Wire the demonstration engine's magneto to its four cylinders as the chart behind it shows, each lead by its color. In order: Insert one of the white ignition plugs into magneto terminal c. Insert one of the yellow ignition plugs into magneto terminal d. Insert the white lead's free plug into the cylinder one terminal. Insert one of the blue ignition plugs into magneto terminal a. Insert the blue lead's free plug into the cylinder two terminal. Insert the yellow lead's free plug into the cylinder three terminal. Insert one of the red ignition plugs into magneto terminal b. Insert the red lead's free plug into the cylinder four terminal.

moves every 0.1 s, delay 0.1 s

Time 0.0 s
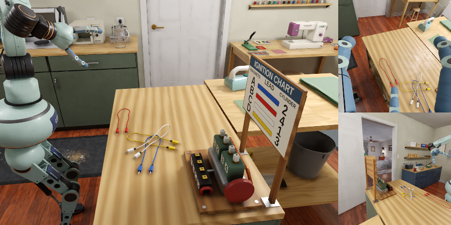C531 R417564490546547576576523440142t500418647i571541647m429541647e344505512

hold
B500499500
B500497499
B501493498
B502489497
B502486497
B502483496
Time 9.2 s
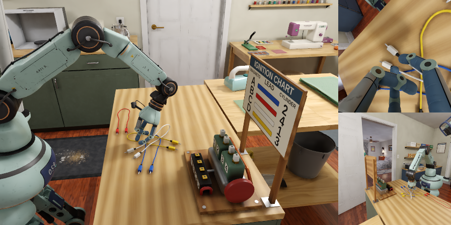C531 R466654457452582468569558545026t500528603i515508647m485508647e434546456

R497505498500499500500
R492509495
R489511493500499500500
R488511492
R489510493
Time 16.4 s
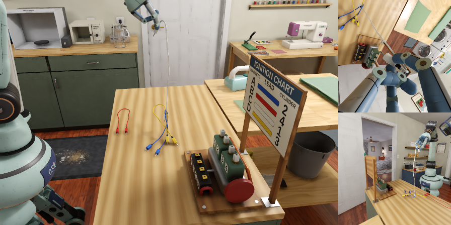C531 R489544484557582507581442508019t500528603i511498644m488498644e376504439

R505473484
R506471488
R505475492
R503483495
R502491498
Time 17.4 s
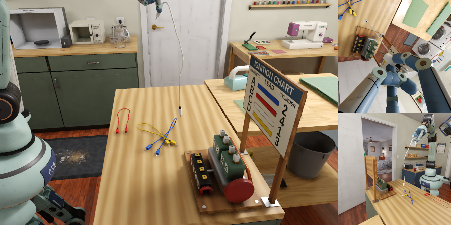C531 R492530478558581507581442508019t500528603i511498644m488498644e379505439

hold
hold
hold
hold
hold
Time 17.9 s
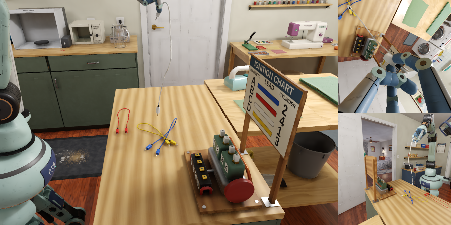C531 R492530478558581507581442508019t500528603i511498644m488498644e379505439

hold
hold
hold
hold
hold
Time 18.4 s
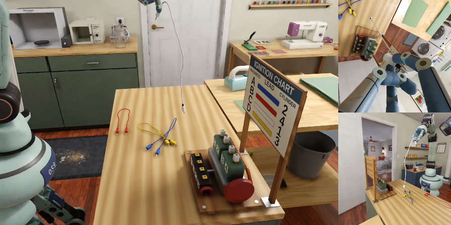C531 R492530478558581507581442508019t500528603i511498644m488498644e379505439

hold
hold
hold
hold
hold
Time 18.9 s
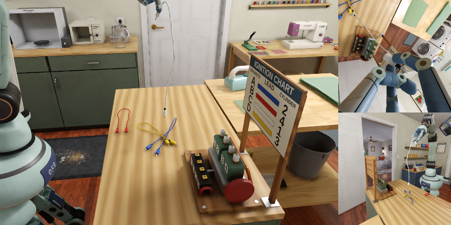C531 R492530478558581507581442508019t500528603i511498644m488498644e379505439

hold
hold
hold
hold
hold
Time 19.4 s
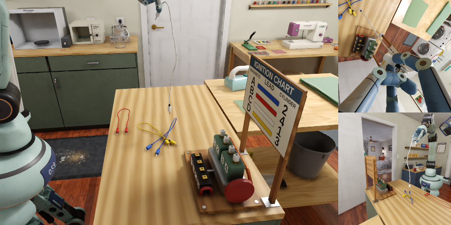C531 R492530478558581507581442508019t500528603i511498644m488498644e379505439

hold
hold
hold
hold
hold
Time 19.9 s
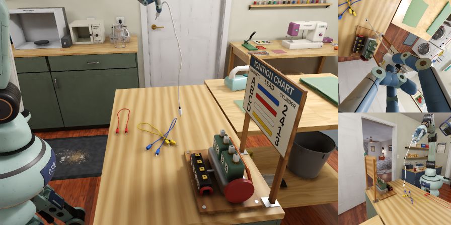C531 R492530478558581507581442508019t500528603i511498644m488498644e379505439

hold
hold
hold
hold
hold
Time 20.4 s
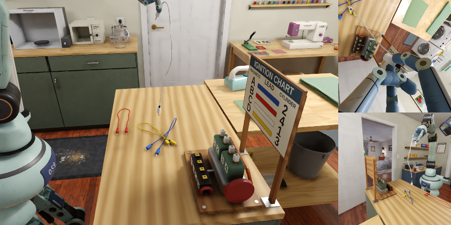C531 R492530478558581507581442508019t500528603i511498644m488498644e379505439

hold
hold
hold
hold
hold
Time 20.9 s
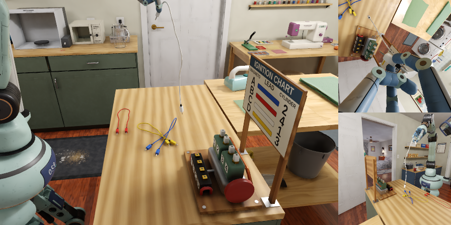C531 R492530478558581507581442508019t500528603i511498644m488498644e379505439

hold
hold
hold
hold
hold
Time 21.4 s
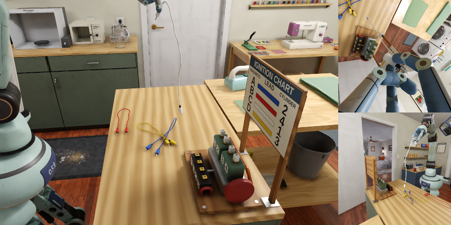C531 R492530478558581507581442508019t500528603i511498644m488498644e379505439

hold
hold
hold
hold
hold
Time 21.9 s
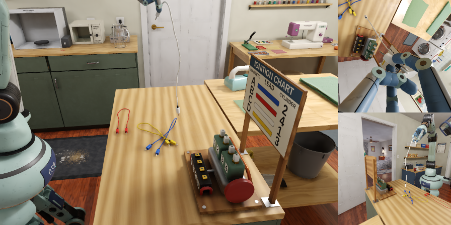C531 R492530478558581507581442508019t500528603i511498644m488498644e379505439

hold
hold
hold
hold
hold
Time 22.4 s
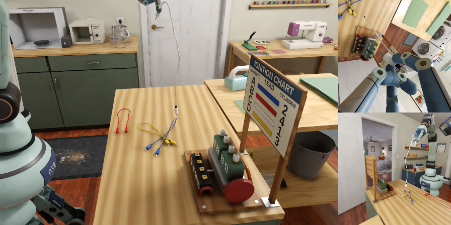C531 R492530478558581507581442508019t500528603i511498644m488498644e379505439

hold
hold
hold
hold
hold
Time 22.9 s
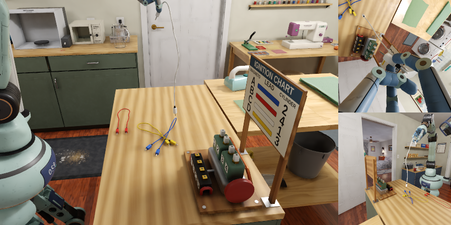C531 R492530478558581507581442508019t500528603i511498644m488498644e379505439

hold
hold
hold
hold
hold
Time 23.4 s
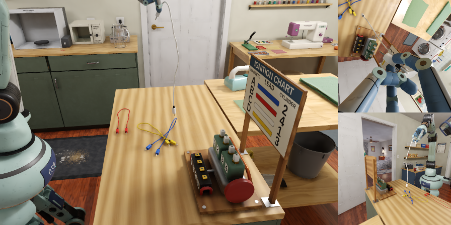C531 R492530478558581507581442508019t500528603i511498644m488498644e379505439

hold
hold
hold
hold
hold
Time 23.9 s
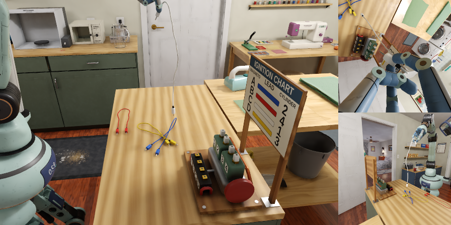C531 R492530478558581507581442508019t500528603i511498644m488498644e379505439

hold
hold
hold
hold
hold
R497501494500497502500
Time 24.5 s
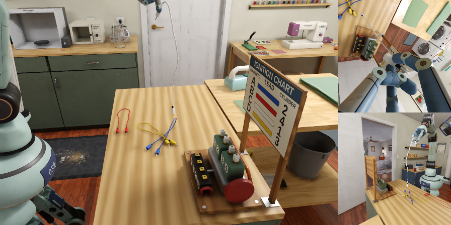C531 R492530478558581507581442508019t500528603i511498644m488498644e379505439

R494502488499493504500
R490503480498489505500
R487505474499486505500
R483506467499483505500
R480508461499481505500
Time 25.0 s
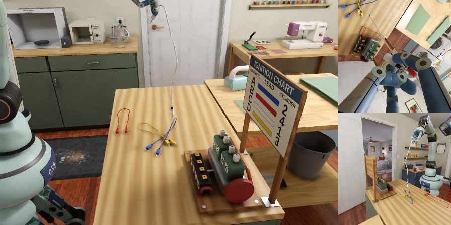C531 R487532470551585514582447521019t500528603i511498644m488498644e375504436

R477509454500480502500
R475510449501480500500
R472512447501484498500
R473514447500489496500
R474516447499494496500
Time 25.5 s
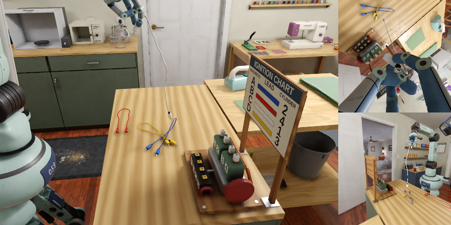C531 R474537445541585532571448547019t500528603i511498644m488498644e363502435

R476518447499499497500
R477520447499504499500
R479522448499509501500
R482526449498513504500
R487530450497516507500
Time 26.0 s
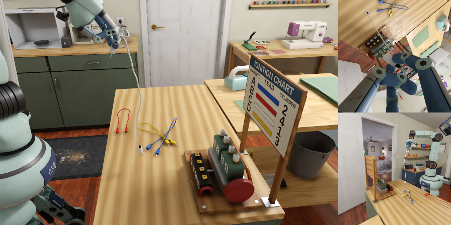C531 R461547417546583532569444546019t500528603i511498644m488498644e357502441

R497537455493518509500
R508544462488519509500
R519548473484519506500
R527550483482518502500
R533549492483515495500
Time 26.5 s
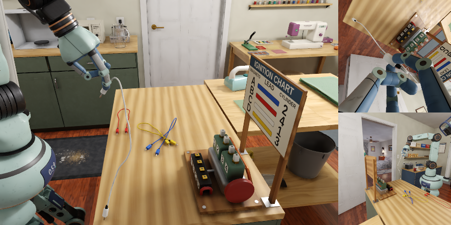C531 R461568394541591504587459528019t500528603i511498644m488498644e362502438

R538550497485513489500
R540549503490509483500
R540547507495505480500
R540545511498501479500
R541546515501498478500
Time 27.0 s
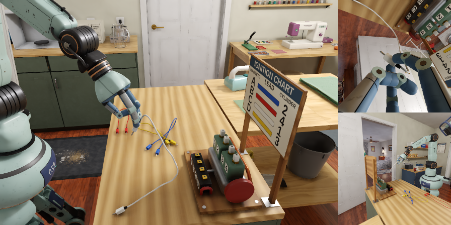C531 R480594391557579476582446519019t500528603i511498644m488498644e372503433

R542544517505497479500
R543544519508497480500
R544543522514494483500
R543541523518490486500
R544539522518487490500
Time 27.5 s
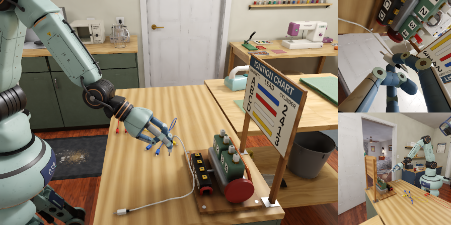C531 R503617398581557485558420513019t500528603i511498644m488498644e400513425

R543535520515487493500
R539529516510491496500
R532523511504495498500
R520517508
R511514506
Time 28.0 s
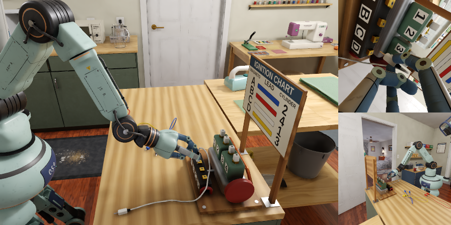C531 R524635407587548510548412503019t500528603i511498644m488498644e425532417

R504507503
R501502502
hold
hold
hold
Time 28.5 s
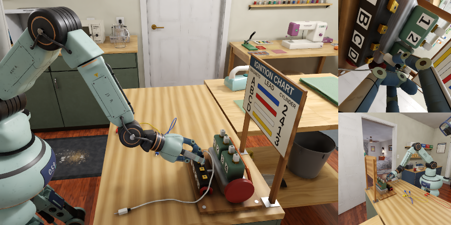C531 R526637408587548511548412504019t500528603i511498644m488498644e426534417

hold
R501503501
R501506501
R501507500
R501506500
R500506500
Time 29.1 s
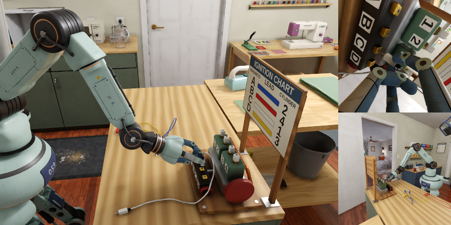C531 R527640408587548511548412504019t500528603i511498644m488498644e428536417

R500507500
R500509500
R499511500
R500511500
R500511500500499501500
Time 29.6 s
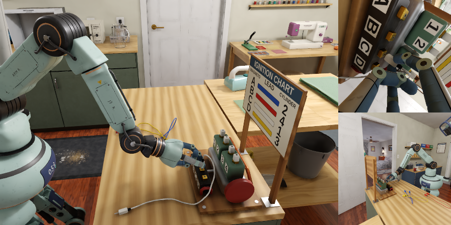C531 R526643408588547511547412504018t500528603i511501644m489501644e430538416

R500512499500496501500
R500512498500492501500
R501509498500488501500
R502510498500487501500
R502510499500487501500
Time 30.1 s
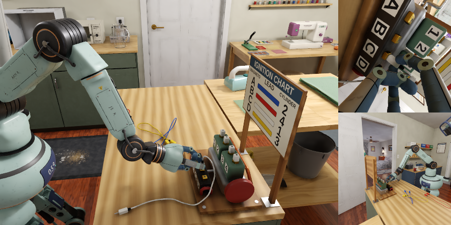C531 R526645407585547524545412511019t500528603i512504645m489503645e431541411

R502509499500489501500
R501508500500498501500
R501508502500508501500
R501508503500513502500
R501508503500514502500
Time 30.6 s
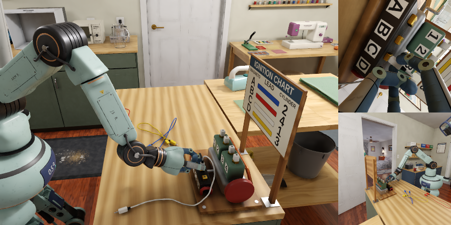C531 R526646407585546525545411511019t500528603i512505645m489504645e431543410

R501508503500515501500
R501507503500514501500
R501504502500509502500
R501500501
R502498501
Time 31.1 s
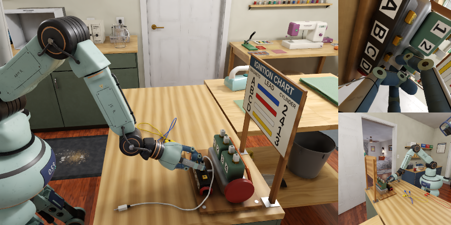C531 R526646408588547507547412501019t500528603i511503644m488504645e431540417

R501498500
R500499500
hold
hold
Ri510506499m490506499
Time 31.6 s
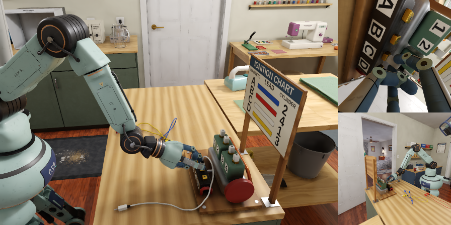C531 R526645408588548507548412501019t500528603i511500644m488501645e431539417

Ri513508498m487508498
Ri513508498m487508498
Ri508506501m493505501
Ri498502503m503501503
Ri493501504m507500503
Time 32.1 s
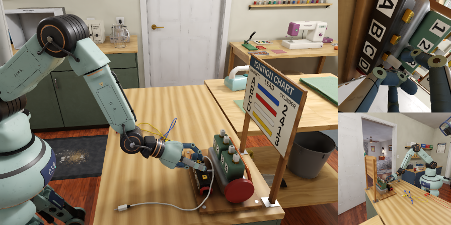C531 R526645408588548507548412501037t500528603i524508643m476509644e430539417

Rm508499502
Ri495499502
hold
Ri498500500m502500500
hold
hold
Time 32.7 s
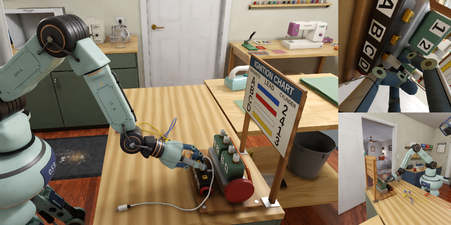C531 R526645408588548507548412501026t500528603i515509647m485508646e430539417

R491496500
R481491501498498501500
R475488505492494503500
R475489510486489506500
R478490515482484508500
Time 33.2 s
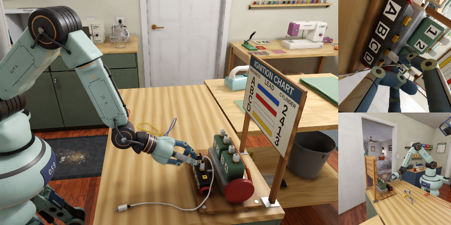C531 R518641410586551508550414511026t500528603i515509646m485508646e426534418

R481492518480482508500
R483494521479481508500
R484496525479481508500
R485497529479481508500
R485498533479480509500
